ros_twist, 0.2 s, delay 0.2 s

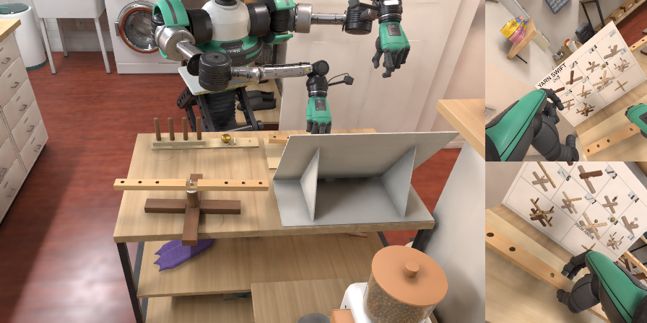R 511 135 57, 0 0 -100, 92 -39 0, 22, tips 15 30 123, 23 67 125, 6 66 124, -10 40 59, -21 40 53. L 586 245 301, -1 0 -100, -93 37 1, 32, tips 16 -15 109, 16 -80 109, 6 -44 74, -10 -40 66, -22 -39 60. Base. Camera 1340 -564 757, -71 36 -61, 43 90 3

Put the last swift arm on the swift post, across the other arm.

right_twist: {linear: {x: 0.000, y: -0.011, z: 0.065}, angular: {x: -0.01, y: 0.00, z: 0.04}}
right_gripper: {position: 0.007}
right_thumb: {thumb_x: -0.005, thumb_y: -0.005, thumb_z: 0.005}
right_index: {index_x: -0.002, index_y: 0.005, index_z: 0.005}
right_middle: {middle_x: 0.000, middle_y: 0.000, middle_z: 0.000}
right_ring: {ring_x: -0.005, ring_y: 0.004, ring_z: -0.003}
right_little: {little_x: 0.000, little_y: 0.000, little_z: 0.000}
left_twist: {linear: {x: 0.018, y: 0.017, z: 0.032}, angular: {x: 0.00, y: 0.00, z: 0.00}}
left_gripper: {position: 0.032}
left_thumb: {thumb_x: 0.000, thumb_y: 0.000, thumb_z: 0.000}
left_index: {index_x: 0.000, index_y: 0.000, index_z: 0.000}
left_middle: {middle_x: 0.000, middle_y: 0.000, middle_z: 0.000}
left_ring: {ring_x: 0.000, ring_y: 0.000, ring_z: 0.000}
left_little: {little_x: 0.000, little_y: 0.000, little_z: 0.000}
cmd_vel: {linear: {x: 0.000, y: 0.000}, angular: {z: 0.00}}
